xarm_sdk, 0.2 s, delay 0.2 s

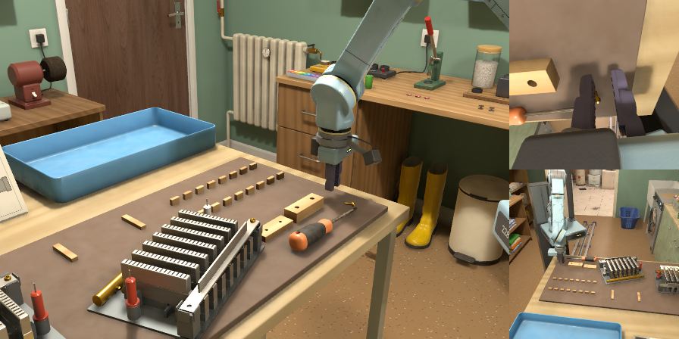R 504 -144 45, 0 0 -100, -52 -85 1, 17. Base. Camera 616 791 476, 4 -92 -40, -100 -5 1
arm.set_servo_cartesian([503.9, -144.3, 44.9, 179.7, 0.1, -31.5])
arm.set_gripper_position(197)
base.move(0.0, 0.0, 0.0)

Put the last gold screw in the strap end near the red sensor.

arm.set_servo_cartesian([469.9, -107.5, 47.1, 179.9, -0.1, -34.3])
